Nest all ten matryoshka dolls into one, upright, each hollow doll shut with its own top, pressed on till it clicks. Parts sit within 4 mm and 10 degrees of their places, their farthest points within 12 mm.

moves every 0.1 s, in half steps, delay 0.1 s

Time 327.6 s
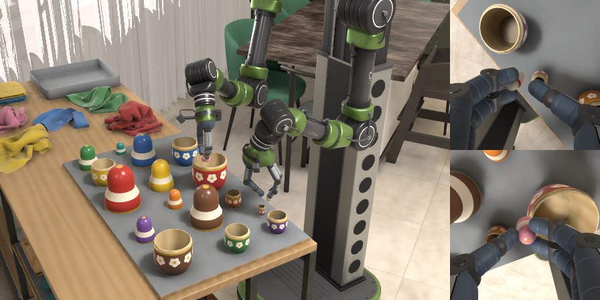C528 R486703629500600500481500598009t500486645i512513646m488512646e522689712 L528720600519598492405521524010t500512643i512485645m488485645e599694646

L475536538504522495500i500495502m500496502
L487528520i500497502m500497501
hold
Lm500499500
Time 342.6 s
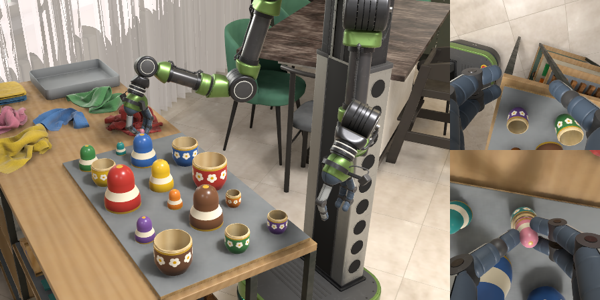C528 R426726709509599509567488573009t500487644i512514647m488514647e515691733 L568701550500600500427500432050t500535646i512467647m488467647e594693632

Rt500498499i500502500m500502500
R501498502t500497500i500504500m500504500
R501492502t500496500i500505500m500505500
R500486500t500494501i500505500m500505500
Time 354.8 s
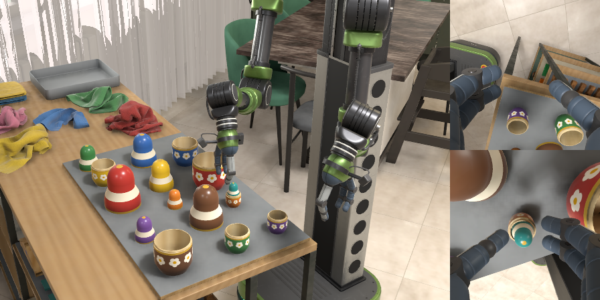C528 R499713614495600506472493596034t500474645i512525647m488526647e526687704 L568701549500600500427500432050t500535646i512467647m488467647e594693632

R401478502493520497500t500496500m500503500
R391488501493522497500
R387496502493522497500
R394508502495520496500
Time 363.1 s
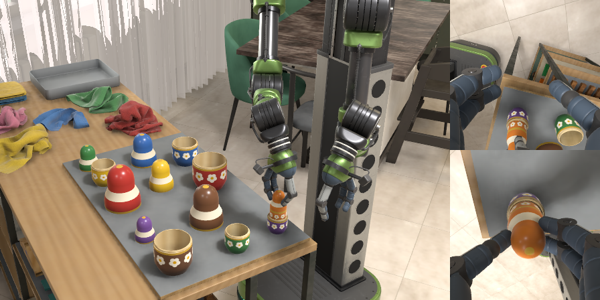C528 R537715583499600505445496583025t500480644i512522646m488522646e534674680 L568701549500600500427500432050t500535646i512467647m488467647e594693632

R500534504t500511496i500490497m500489497
R499524503t500504499i500497499m500496499
R501514502t500499500i500501500m500501500
Rt500498500i500502500m500502500
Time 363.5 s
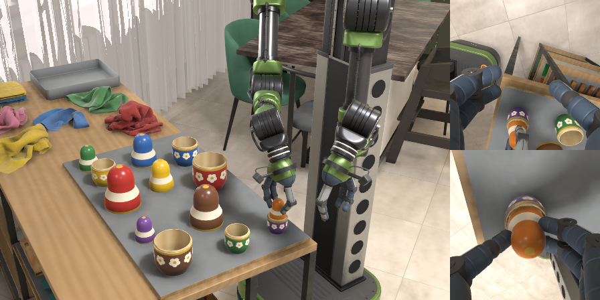C528 R537721583499600505445495583026t500480644i512523646m488523646e534675681 L568701549500600500427500432050t500535646i512467647m488467647e594693632

R501498502t500497500i500503500m500503500
R499492503t500496500i500504500m500504500
R499484503t500494501i500505500m500505500 L498498504
R500464504m500503500 L483500506500506500500
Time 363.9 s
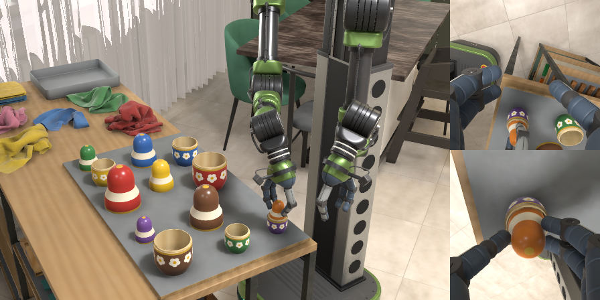C528 R537722583499600504445496583032t500476644i512526647m488526647e534675681 L568701549500600500427500432050t500535646i512467647m488467647e594693632

R497444507t500496501i500502500 L462502511500512500500
R485436517500504500500 L434506516500520500500
R466440532500508500500 L410508520498526501500
R441454552498514501500t500499500 L392510525498530501500
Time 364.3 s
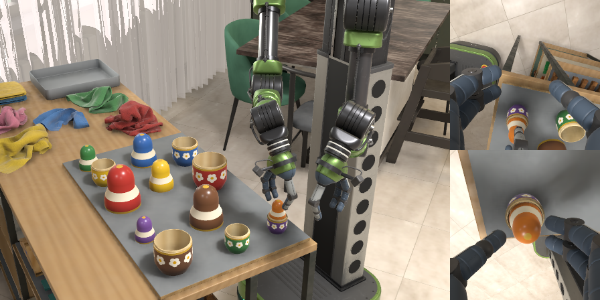C528 R537714584499600504445496583041t500471645i512529647m488529647e534675681 L563701550500600500423500436050t500535646i512467647m488467647e594693632

R419468569498518501500t500495500i500504500m500504500 L379510526498532501500
R404480584498522501500t500491500i500508500m500508500 L374510529500534500500
R396486589500524500500m500508500 L371510529500534500500
R395488592500526500500 L371512529501532502500
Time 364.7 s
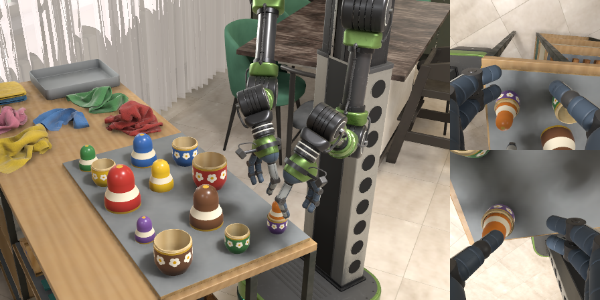C528 R525708593499600503453497588048t500467645i512532647m488532647e530679688 L543703554501600500413500451050t500535646i512467647m488467647e590692630

R395488592500528500500 L373512528499530503500
R395490592498530501500 L373512528499528503500
R395490592498530501500 L374512529499528503500
R393488593498530501500 L371510529501526502500
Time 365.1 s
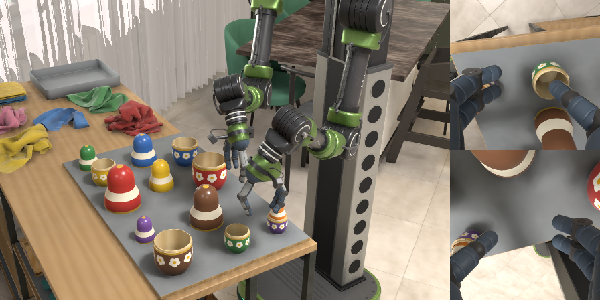C528 R507706608500600502468498595057t500462645i512537647m488537647e525685699 L521706558500600500405500468050t500535646i512467647m488467647e583691626

R393488593500532500500 L371512529500526500500
R392488591500532500500 L371510529500524500500
R395490592501534502500 L373512528498522501500
R394488590499534503500 L374510529499520503500
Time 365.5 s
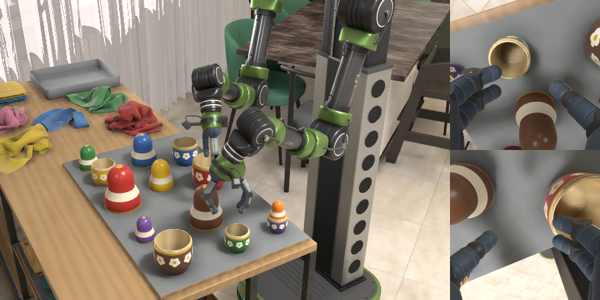C528 R488704624500600501486499599058t500462645i512537647m488537647e522688708 L499708563501600500401501483050t500535646i512467647m488467647e573687621

R395488592499536503500 L374512529499520503500
R395488592498536501500 L374510529499520503500
R395490592500536500500 L373512528499518503500
R399490587500534500500 L373512528501516502500
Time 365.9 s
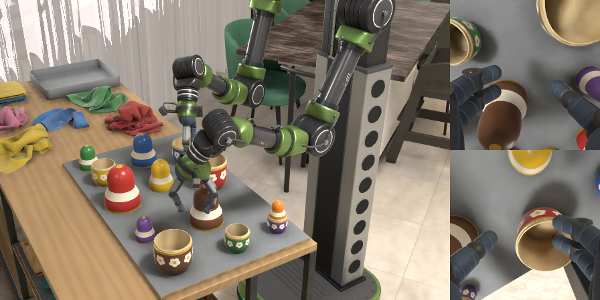C528 R470702639500600500506500600058t500462645i512537647m488537647e519689715 L478710567501600500400501495050t500535646i512467647m488467647e561682617

R406490580500532500500 L374512527500516500500
R424492566498526501500 L385514525498514501500
R443494551498520501500 L398516523498512501500
R467496531 L425524517499508503500
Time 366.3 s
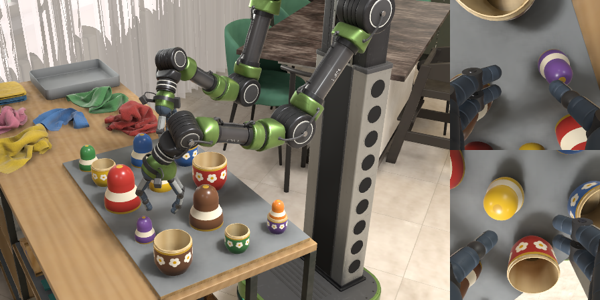C528 R455701651500600500523500597058t500462645i512537647m488537647e515689718 L458713571501600500400501504050t500535646i512467647m488467647e546673614

L450526511499506503500
L477522505
R503498501
hold
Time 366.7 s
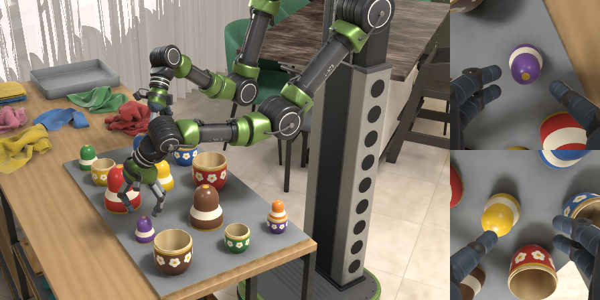C528 R449701656500600499530501595058t500462645i512537647m488537647e514689719 L445717574500600500400500509050t500535646i512467647m488467647e539667613

hold
hold
R483502506500504500500 L501512502
R460508512500508500500 L501528502
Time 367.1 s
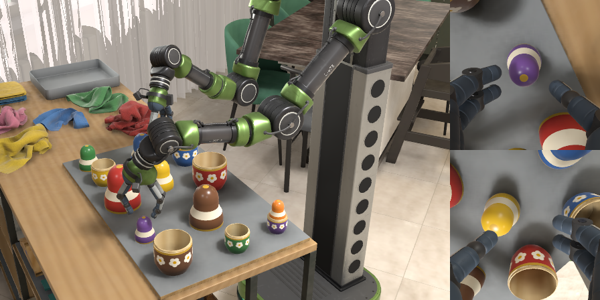C528 R449701656500600499530501595058t500462645i512537647m488537647e514689719 L445718574500600500400500509050t500535646i512467647m488467647e539667613

R428514521500514500500 L502546503
R403518527500518500500 L502554503
R385524532501522502500 L501550502
R375526536501524502500 L501538502t500495500i500505500m500505500
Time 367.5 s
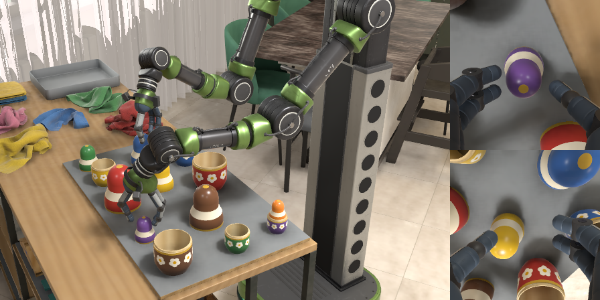C528 R439703659500600500536500593058t500462645i512537647m488537647e509687718 L445724574500600500400500509050t500535646i512467647m488467647e539667614

R369526537501522502500 L501522502
R367526538501520502500 L503512501t500495500i500506500m500506500
R367526538501520502500 Lt500494500i500506500m500506500
R369526537499520503500 L503502501t500494500i500506500m500506500
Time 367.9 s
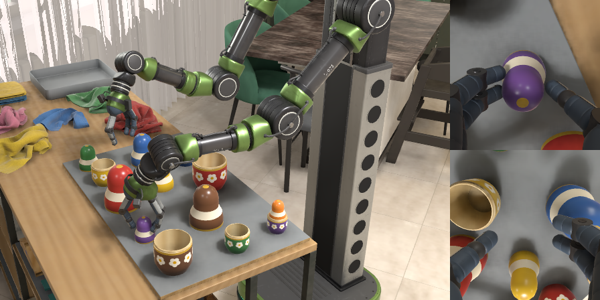C528 R415708665501600500549499587058t500462645i512537647m488537647e498682717 L445730574500600500400500509041t500530646i512472647m488472647e539667614

R375526536499518503500 Lt500494500i500506500m500506500
R383524533499514503500 L504502502t500495499i500504499m500504499
R403518527499512503500 L504498502t500487496i500510497m500510497
R428512521 L504490502t500480492i500516494m500516494
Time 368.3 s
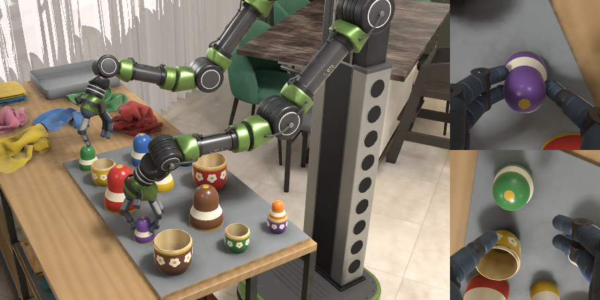C528 R393713671500600500557500582058t500462645i512537647m488537647e484675716 L445730574500600499400500509036t500527646i512475647m488475647e539667614

R457506511 L506468501t500478491i500517494m500517494
R482502505500502500500 L510444501t500478491i500518494m500518494
L520426501t500478492
L531418504500498500500m500519494
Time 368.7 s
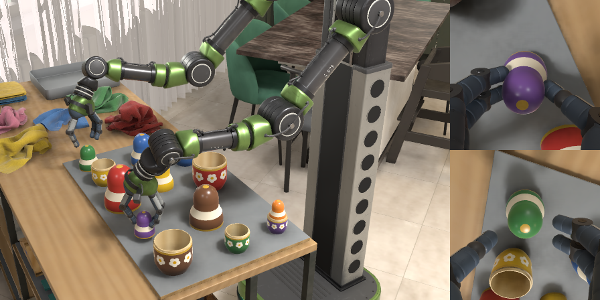C528 R386715673501600500560500580058t500462645i512537647m488537647e478669716 L445725574500600499400500509033t500525645i512475647m488475647e540668614

L544418505t500479493
L555424505502496499500
L569434508502496499500
L582440509502494499500
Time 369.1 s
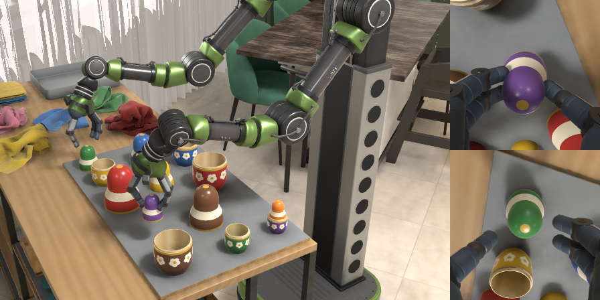C528 R386714673501600500560500580058t500462645i512537647m488537647e477669716 L452711575500600500400500508033t500525645i512476647m488475647e544672615

L597448511500494500500
L612454511500492500500
L623464513502490499500
L629472514502490499500
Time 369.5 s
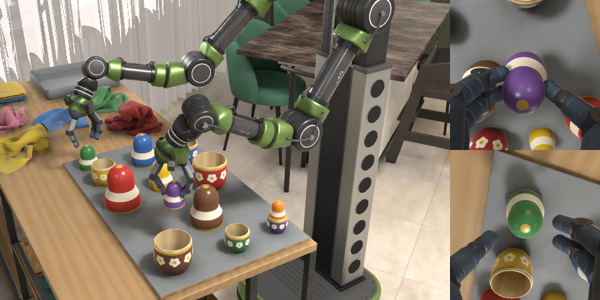C528 R386714673501600500560500580058t500462645i512537647m488537647e477669716 L469703577499600499400499504033t500525645i512476647m488475647e554679618

L630482513501488497500
R503498501 L632490512501488497500
L633494514501486497500
L633498514502486499500
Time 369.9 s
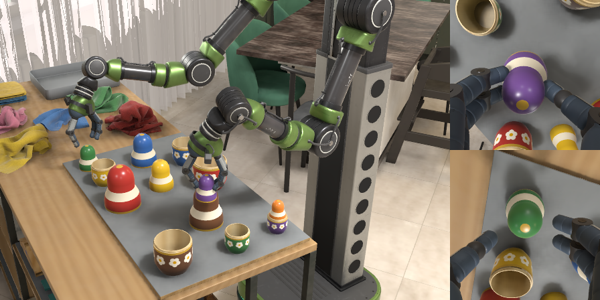C528 R386714673500600500560500580058t500462645i512537647m488537647e477669716 L490700579499600500400499497033t500525645i512476647m488475647e567686623

L631498515500484500500
L631500515500484500500
L631500515499482498500
L630500513501480497500
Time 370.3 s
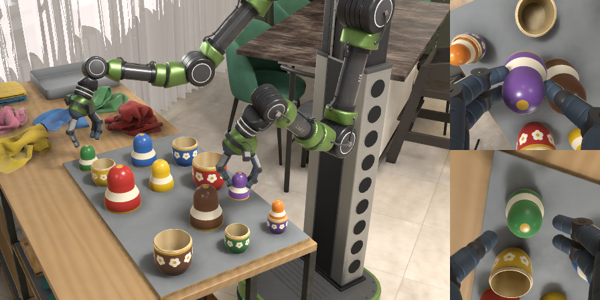C528 R386714673501600500560500580058t500462645i512537647m488537647e477669716 L512699581499600500401499488033t500525645i512476647m488475647e582692631

L620504513501480497500
L605508511502482499500
L578518509500486500500
L551524505499490498500
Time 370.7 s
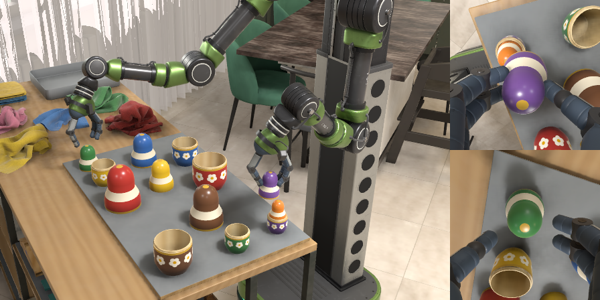C528 R386714673500600500560500580058t500462645i512537647m488537647e477669716 L530700583499600500403499478033t500525645i512476647m488475647e594694641

L528520503
L513512501
hold
hold
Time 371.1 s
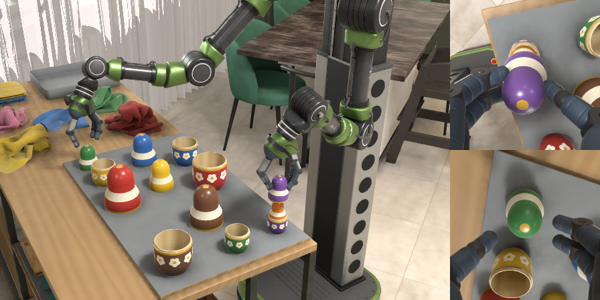C528 R386714673500600500560500580058t500462645i512537647m488537647e477669716 L537703584500600500404500473033t500525645i512476647m488475647e598694646

hold
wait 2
L503512501501500497500
L502528499500500496500
L502550499500500496500
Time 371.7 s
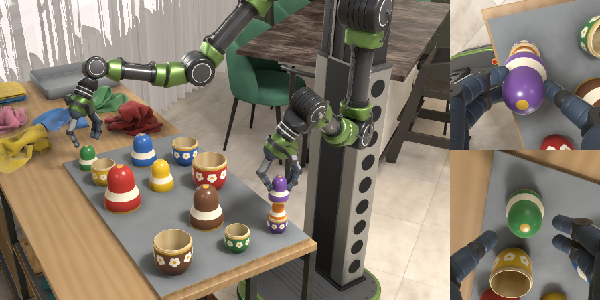C528 R386714673500600500560500580058t500462645i512537647m488537647e477669716 L537704584501600500404501473033t500525645i512476647m488475647e598694647

L500562500
L501562502
L504554502
L503540501
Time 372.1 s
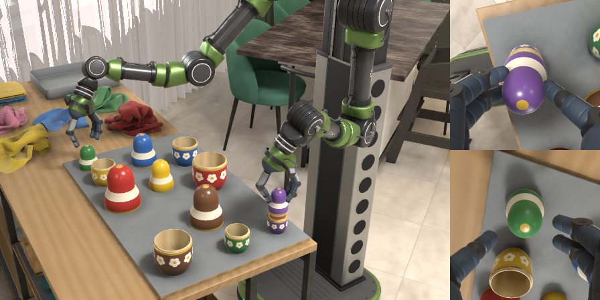C528 R386714673500600500560500580058t500462645i512537647m488537647e477669716 L537714584503600500404502473033t500525645i512476647m488475647e601694650

L503532501
L501526502
L501526502
L503532501
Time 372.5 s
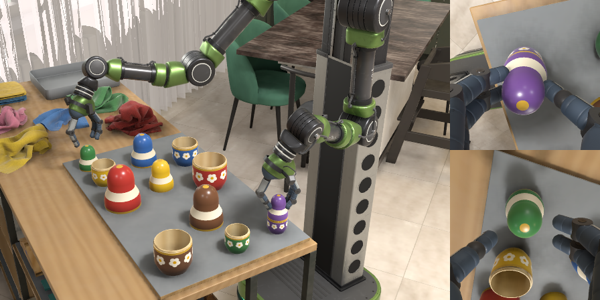C528 R386714673500600500560500580058t500462645i512537647m488537647e477669716 L537719584502600499404502473033t500525645i512476646m488475646e603693652

L503538501
L503538501
L503536501502500499500
L503522501
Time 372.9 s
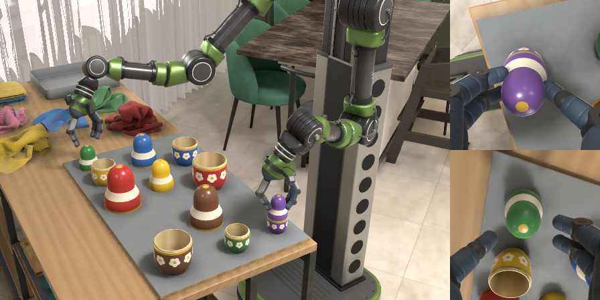C528 R386714673500600500560500580058t500462645i512537647m488537647e477668716 L537720584502600498404502473033t500525644i512475646m488474646e603693652

R502498496501500502500 L503504498
L500480496
L495458492
L483438485
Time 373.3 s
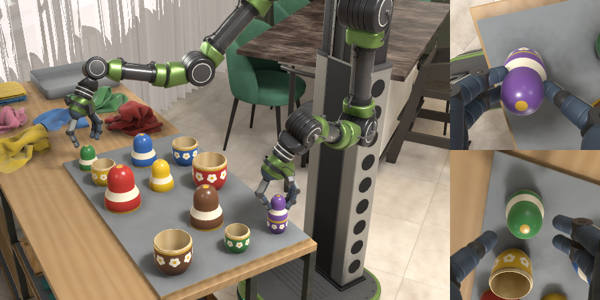C528 R386715673500600500560500580058t500462645i512537647m488537647e477669716 L536719583503600499404503473033t500525644i512475646m488474646e602694651

L470430479500502500500
L453432468500504500500
L438440456
R500500500 L423448443500504500500
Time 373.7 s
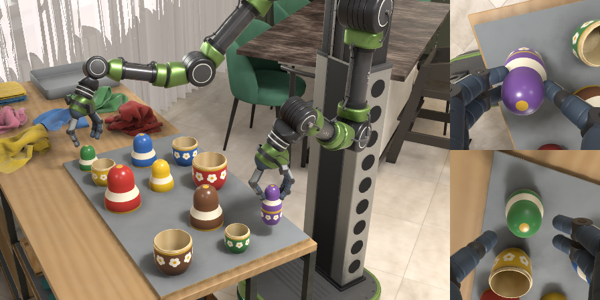C528 R386714673500600500560500580058t500462645i512537647m488537647e478669716 L530708579503600499403503475033t500525645i512475646m488475646e596694643

L413456435500504500500
L410464434501504502500
L419476441501504502500
L437494455
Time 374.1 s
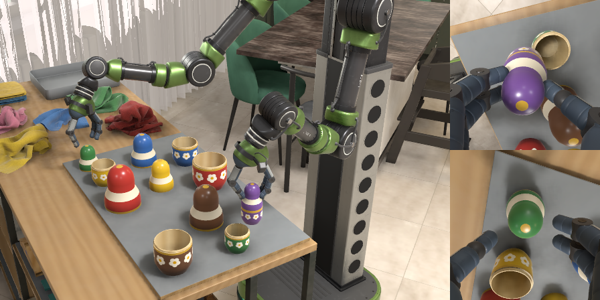C528 R386714673500600500560500580058t500462645i512537647m488537647e477669716 L518701569503600500403503476033t500525645i512475646m488475646e582691628

L457510471498502501500
L479514485
hold
hold
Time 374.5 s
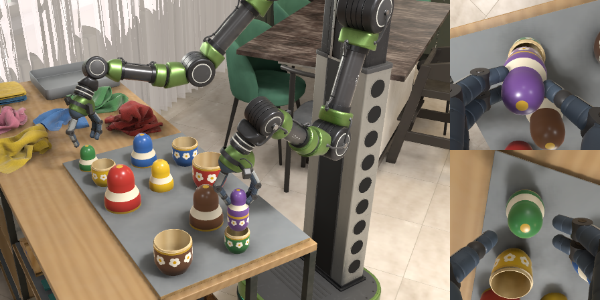C528 R386714673500600500560500580058t500462645i512537647m488537647e478669716 L508702563503600500403503478033t500525645i512475646m488475646e576688622

hold
R502516499 L502518499501500502500t500477491i500519494m500520494
R502532499 L501538497t500475490i500521493m500521493
R503552501 L502560499
R503560501 L503572501501500502500
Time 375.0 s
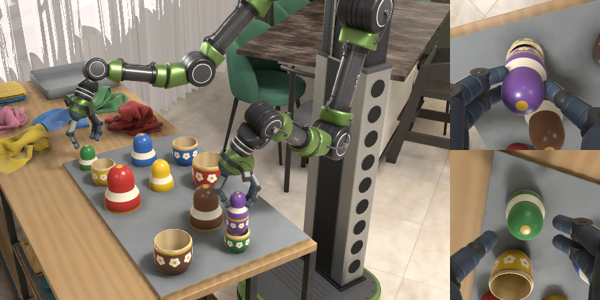C528 R386717673500600500560500580058t500462645i512537647m488537647e478669716 L508705563502600500403502478033t500525644i512475646m488475647e576689622

R504556502 L501568502
R503546501t500504500i500496500m500496500 L501554502t500481493i500516495m500516495
R503528501t500505500i500495500m500495500 L501534502t500493498i500506499m500506499
R503514501i500495500m500495500 L503518501t500501500i500499500m500499500
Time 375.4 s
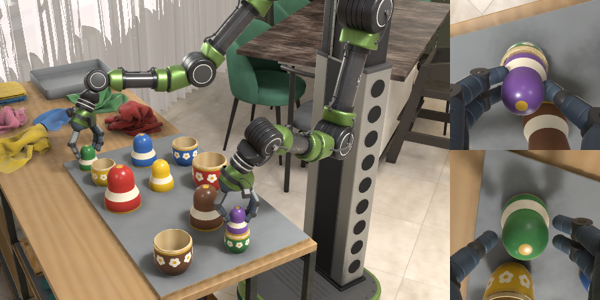C528 R386725673500600500560500580058t500462645i512537647m488537647e478670716 L508715563502600501403502478033t500525644i512475646m488475647e579690626

R503504501t500505500i500495500m500495500 L503504501t500502500i500498500m500498500
R503502501t500505500i500495500m500495500 L503496501t500503500i500497500m500497500
R501502502i500495500m500495500 L501492502t500504500i500496500m500496500
Rt500499500i500499500m500499500 L503486501t500507501i500494500m500494500
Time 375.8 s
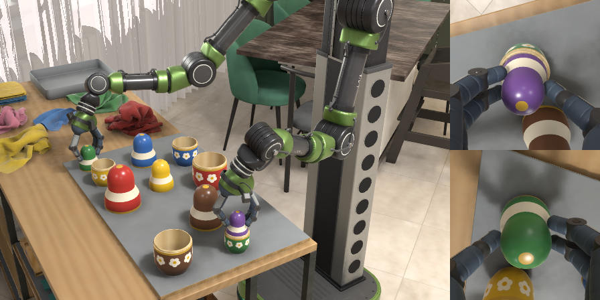C528 R386728673500600500560500580045t500468645i512531647m488531647e478670716 L508718563502600500402502478038t500528645i512473647m488472647e580690626

R501498502t500509498i500493498m500493498 L504472500
R503490501t500519494i500486496m500486496 L511456498500498500500t500503501m500497500
R504464500t500527490i500480494m500480494 L522446498500496500500t500501500
R508438495 L536446496500494500500
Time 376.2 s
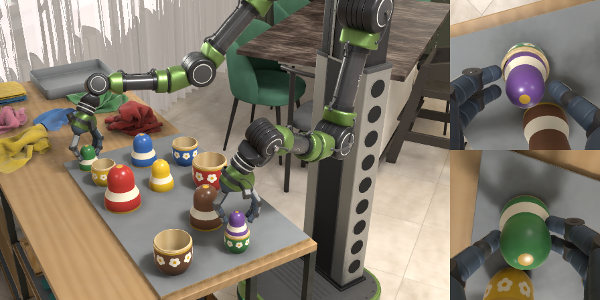C528 R386728673500600500560500580042t500470645i512529646m488529646e478670716 L509714562502600500403502478050t500534645i512467647m488467647e579690625

R519410485500498500500t500525492i500480495m500480495 L551452493500490500500
R531398475500496500500t500524492m500479494 L564458492500488500500t500504500i500496500m500496500
R547396462500492500500i500479494 L581464488500484500500t500508500i500492500m500492500
R558404450500490500500 L596470486498480501500
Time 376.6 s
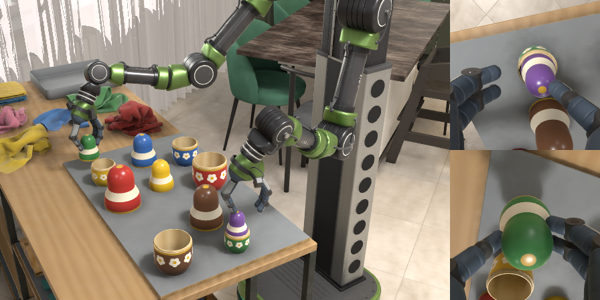C528 R388716670499600500559500581040t500471644i512529646m488529646e479670715 L516706561502600500404502473051t500534645i512466647m488466647e581690625

R574416438499488498500 L611478483499476503500
R585430428499486498500 L618482483501472502500
R595444419501484497500 L618486483500472500500t500501500
R599456414502482499500 L609488484500472500500
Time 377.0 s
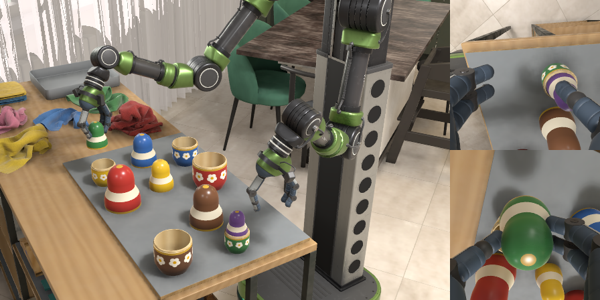C528 R399701661499600500554501584040t500471644i512529646m488529646e483672712 L533702558500600500408500460065t500541645i512460647m488460647e587692628

R602466410500480500500 L589492487500478500500
R603476409500480500500 L566494491500482500500
R603486409499478498500 L540496496
R603490409499478498500
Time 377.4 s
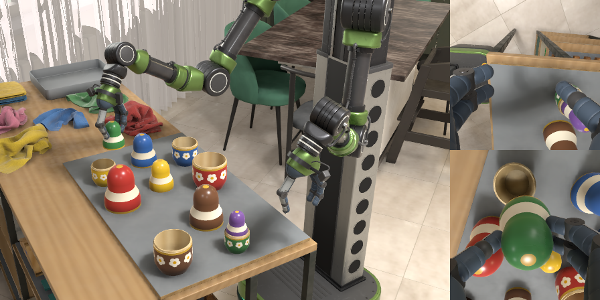C528 R416695646499600500544500590040t500471644i512529646m488529646e490674706 L549700556499600500415499448065t500542645i512459647m488459647e592693631

R605494408499478498500
R606496410500478500500
R606496410500478500500
R606496410500478500500
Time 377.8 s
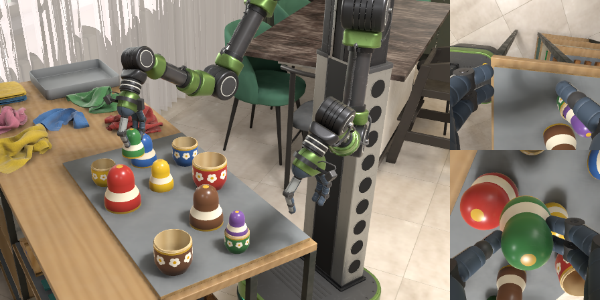C528 R434694630500600500532500595040t500471644i512529646m488529646e496675699 L551700555500600500416500446065t500542645i512459647m488459647e592693632

R605496408499478498500
R605498408499478498500
R604498411499480498500
R604498411500480500500
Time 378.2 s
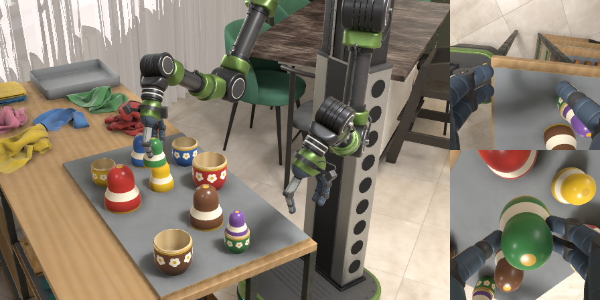C528 R451693614500600500520500598040t500471644i512529646m488529646e503675693 L551700555500600500416500446065t500542645i512459647m488459647e592693632

R606496410498480501500
R605496408498480501500
R606496410499480498500
R604496411499480498500
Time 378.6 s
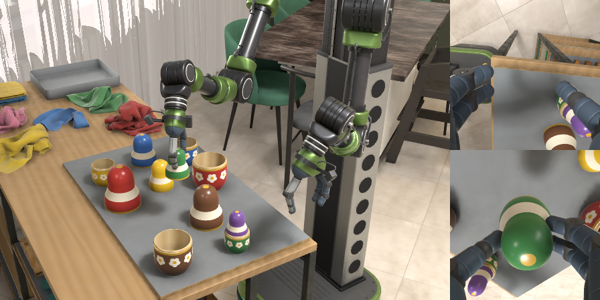C528 R467693600499600501509499600040t500471644i512529646m488529646e509672685 L551700555500600500416500446065t500542645i512459647m488459647e592693632

R604498411499480498500
R604496411497482499500
R606496410498484501500
R604496411498484501500
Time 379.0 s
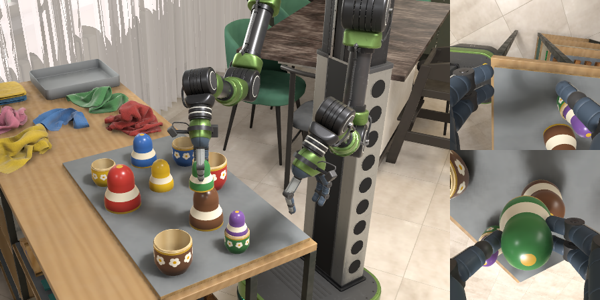C528 R487693582500600501496499600040t500471644i512529646m488529646e514667676 L551700555500600500416500446065t500542645i512459647m488459647e592693632

R597500418500486500500
R585504428499488498500
R563514447499490498500
R542522466
